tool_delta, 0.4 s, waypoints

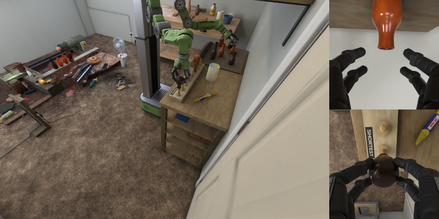R 110 541 744, 0 100 0, 88 0 -47, 30, tips 19 -23 146, 18 23 146, -18 25 146, -18 -26 146. L 731 581 1437, 78 50 -38, 44 0 90, 63, tips 18 40 146, 18 -40 146, -18 -39 146, -18 39 146. Base. Camera 1514, 1 75 66, 100 -1 0

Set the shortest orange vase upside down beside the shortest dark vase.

R504498524500500500485t499522491i503467484m502465485r502535484 L528502515500500500501t500501500i500500500m500500500r500500500 B500500500
